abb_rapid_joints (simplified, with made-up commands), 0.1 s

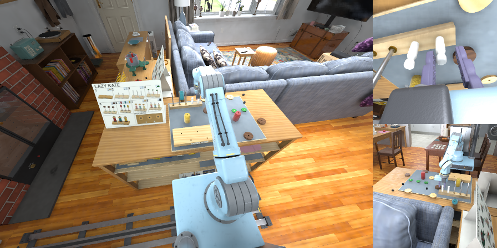R joints 0 62 -8 57 -12 72 -26, 736 -44 91, 0 0 -100, -3 -100 0, 31. Torso joints 535. Base. Head -10 52. Camera 14 171 716, 61 -11 -79, -18 -98 0
MoveAbsJ [0.4,61.8,-7.8,57.2,-12.5,72.4,-26.4], v10, fine, tool0;
g_MoveTo 30.5;
Set_torso [534.8];
Set_base [0.0,0.0,0.0];
Set_head [-10.1,51.9];

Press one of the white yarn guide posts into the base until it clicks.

MoveAbsJ [0.4,62.6,-7.8,57.3,-11.9,71.2,-25.6], v80, fine, tool0;
Set_base [0.0,0.3,0.0];
